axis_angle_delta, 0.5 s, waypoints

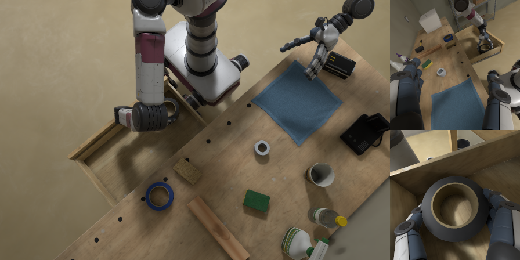R 182 -362 35, 27 72 -64, 93 -35 0, 107, tips 0 -63 146, 23 59 148, 0 62 147, -23 60 147. L 462 48 435, -5 -89 -46, -87 26 -42, 126, tips 0 76 145, 23 -74 147, 0 -74 147, -23 -74 147. Camera 554 -487 1306, -16 13 -98, 66 75 -1

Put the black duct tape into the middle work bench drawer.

right position: 0.0 0.0 -0.3; rotation: -1.00 -0.06 0.00 0.5; gripper: 12.4; thumb: 0.0 -1.1 -0.1; index: 0.0 1.1 0.0; middle: 0.0 1.1 0.0; ring: 0.0 0.9 0.0
left position: 0.0 0.0 0.0
